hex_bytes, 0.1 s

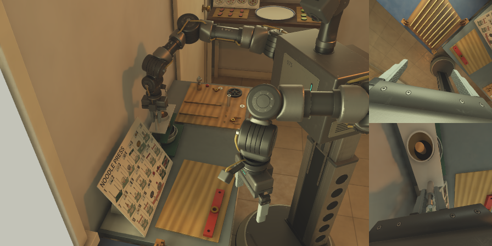R -164 957 1261, 0 100 0, 98 0 -19, 19. L 144 697 570, 0 100 0, -31 0 95, 110. Base. Camera 1168, -2 61 79, 100 4 0

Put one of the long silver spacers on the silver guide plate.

800800800800800800B5E800800800800800800000800800800
